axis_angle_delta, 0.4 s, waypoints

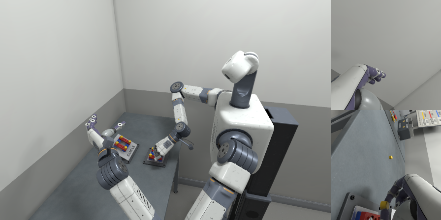R 418 -36 60, 55 -16 -82, 34 94 5, 3, tips 18 33 106, 18 59 108, 7 45 63, -10 43 56, -22 42 51. L 543 188 426, 3 -99 13, -99 -5 -14, 96, tips 15 12 123, 21 -106 124, 4 -106 125, -13 -107 122, -28 -104 102. Camera 204 693 784, 19 -86 -48, -97 -22 0

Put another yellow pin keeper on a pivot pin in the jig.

right position: -0.3 -2.7 -1.0; rotation: -0.11 -0.01 -0.99 4.5; gripper: 0.0; thumb: 0.0 0.2 -0.1; index: 0.0 -0.4 -0.2; middle: 0.0 0.0 0.1; ring: 0.0 0.0 0.0; little: 0.0 0.0 0.0
left position: 0.0 0.0 0.0
